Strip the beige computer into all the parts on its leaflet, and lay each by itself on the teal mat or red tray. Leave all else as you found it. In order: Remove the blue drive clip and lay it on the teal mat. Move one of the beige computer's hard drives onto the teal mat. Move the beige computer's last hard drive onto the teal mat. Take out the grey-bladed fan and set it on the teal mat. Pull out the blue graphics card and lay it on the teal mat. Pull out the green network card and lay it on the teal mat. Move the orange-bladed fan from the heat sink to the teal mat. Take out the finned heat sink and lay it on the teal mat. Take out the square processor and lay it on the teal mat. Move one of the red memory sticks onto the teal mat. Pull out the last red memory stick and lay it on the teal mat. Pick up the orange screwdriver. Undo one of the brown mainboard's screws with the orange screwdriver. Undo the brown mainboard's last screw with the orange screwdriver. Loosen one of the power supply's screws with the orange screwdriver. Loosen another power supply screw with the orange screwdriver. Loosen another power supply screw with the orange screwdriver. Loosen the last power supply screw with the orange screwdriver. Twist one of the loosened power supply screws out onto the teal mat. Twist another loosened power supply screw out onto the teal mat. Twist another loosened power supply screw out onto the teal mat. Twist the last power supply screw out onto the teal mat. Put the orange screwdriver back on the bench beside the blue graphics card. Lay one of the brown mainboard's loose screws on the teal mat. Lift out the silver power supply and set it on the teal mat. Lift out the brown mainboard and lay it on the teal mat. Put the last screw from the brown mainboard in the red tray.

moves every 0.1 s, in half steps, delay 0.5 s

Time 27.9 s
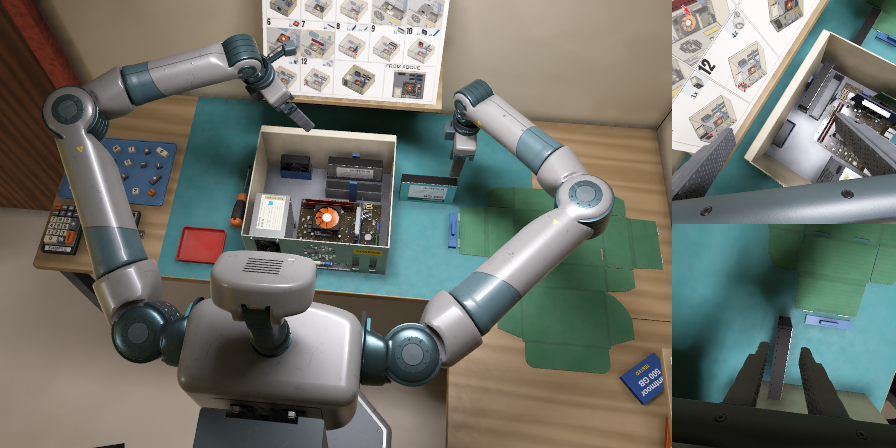C564 R576846463500600500490500401040e617766390 L478807481534591524551504414128e377748430

L620500456566584478500e518562520
L619492446572582475500e520564520
L621478446579578470500e526560520
R498496498 L616458469585566468500e536546519
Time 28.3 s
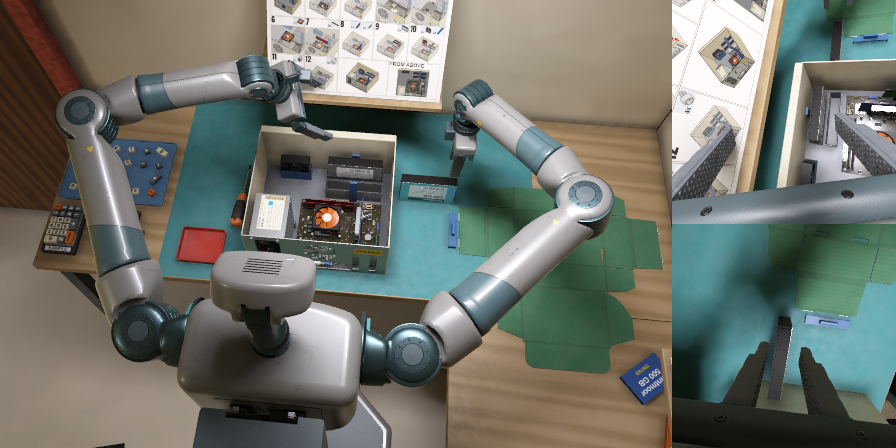C564 R576846463500600500490500401040e617766390 L496812481552580529513527404128e380754433

L602444498583550468500e540532516
L590436513577540470500e544516514
L579436510574536473500e545504512
L572442497570536477500e549502511
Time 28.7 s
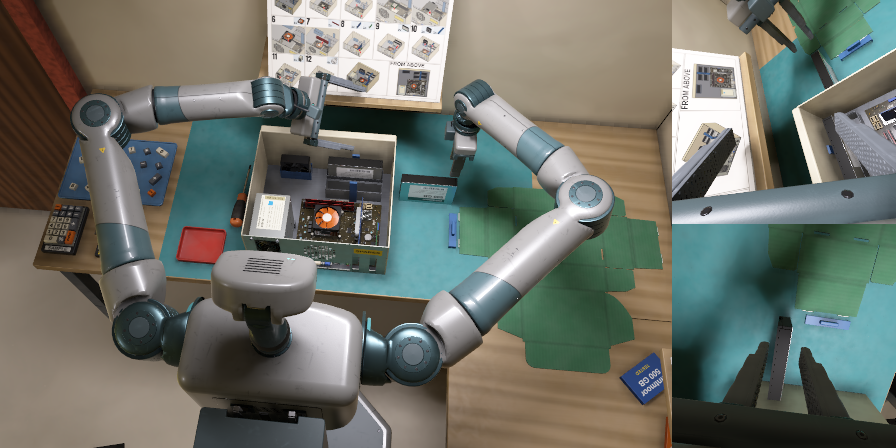C564 R576846463500600500490500401040e617766390 L515812475573563526477559423128e383762436

L566454477569540481500
L560470458567546485500
L553488441565550490500e553498509
L543506427564554496500e551496507
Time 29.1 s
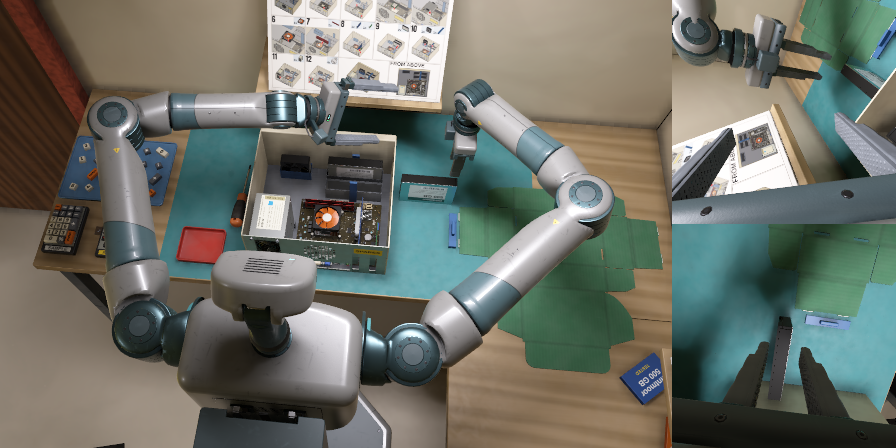C564 R576846464500600500490500401040e617766390 L532804475589538525472589464128e389768439

L532526417562558502500e551500507
L523540407559560508500e551496505
L511548405553560513500e547494504
L501550405550558517500e542492502
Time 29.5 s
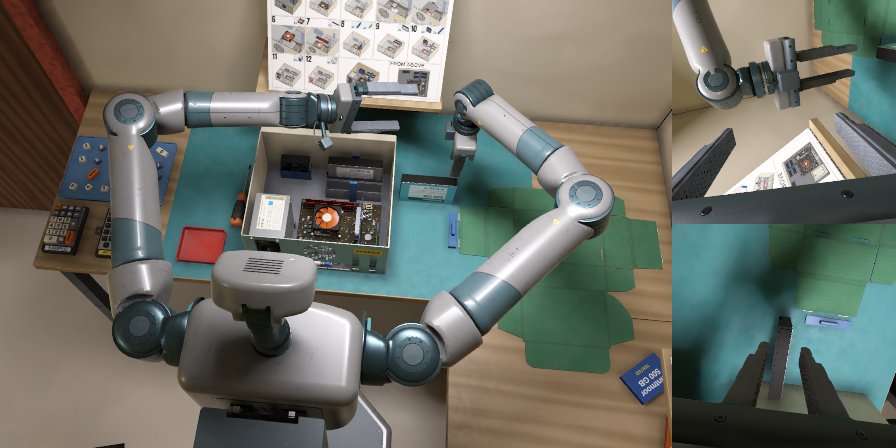C564 R576846464500600500490500401040e617766390 L543798472597521515478597506128e396767440

L489554411546554520500e538486500
L478560420545552524500e538486500
L469566431543550528500e534486499
L461572446543548530500e534488499
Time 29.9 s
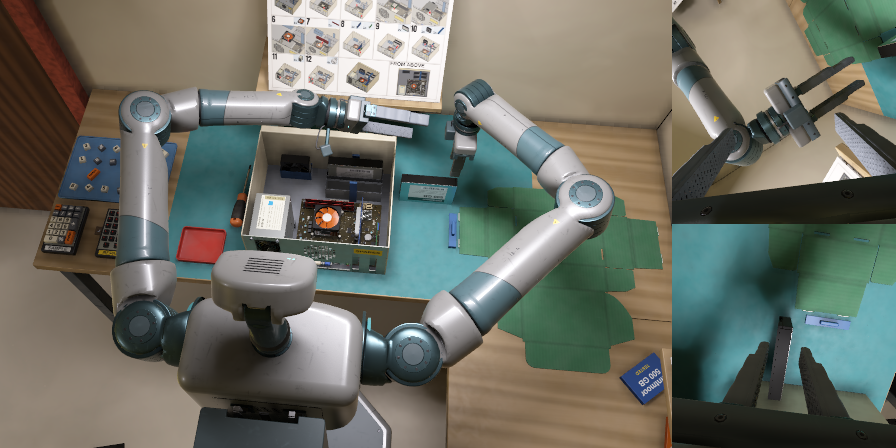C564 R576846464500600500490500401040e617766390 L549801459598520491486589544128e403766441

L454578462541544534500e536488499
L448580477542540536500e536488499
L443580491540536538500e536490499
L438578506540532540500e534488497
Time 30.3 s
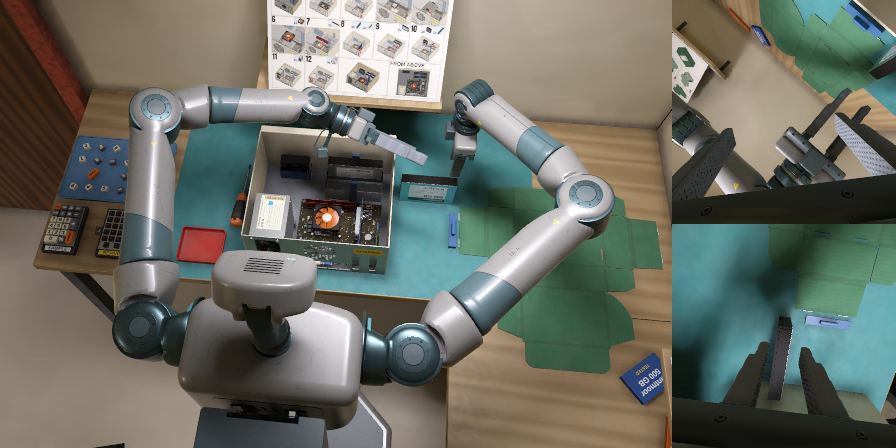C564 R576846464500600500490500401040e617766390 L548810446589535470494573568128e409764441

L435574518540528540500e532490497
L435568530540524540500e530492497
L434560541540522540500e530492497
L434550549538518539500e530492497
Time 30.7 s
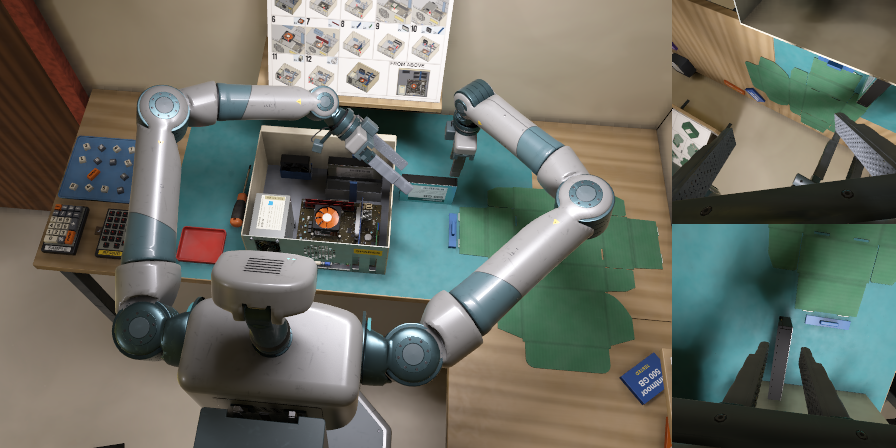C564 R576846464500600500490500401040e617766390 L541822440572558461501555583128e413762441

L435542555538514537500e528492497
L437534558536512537500e528496497
L440526562536510535500e526496497
L446518564533508531500e526496497
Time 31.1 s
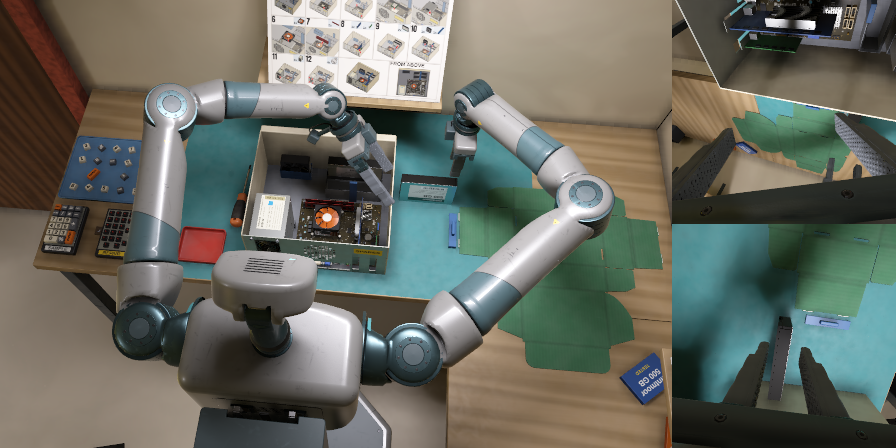C564 R576846464500600500490500401040e617766390 L531834443551579466505537593128e417760440

L450512561531506529500e522494496
L453506559531504527500e524498498
L457502554529502525500e518496496
L461498550526502522500e518498498
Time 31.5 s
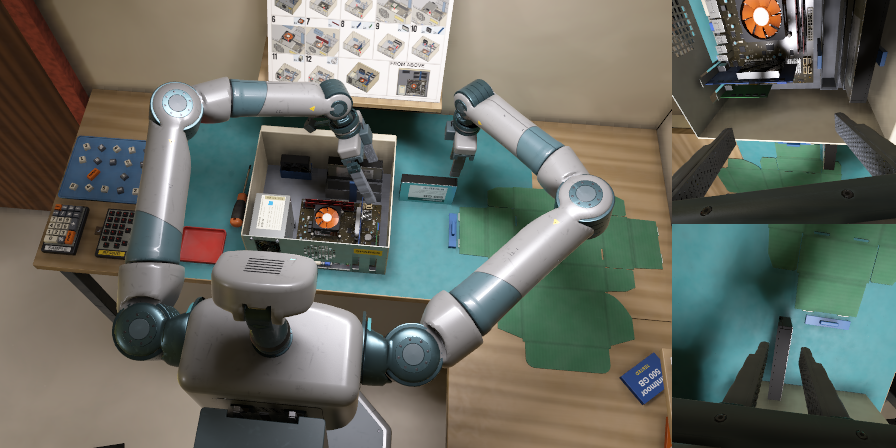C564 R576846464500600500490500401040e617766390 L522841452532593480507519598128e421758440

L466494545522500518500e516500498
L470492541520500516500e516500498
L475492535517500514500e516502498
L481492528515500511500
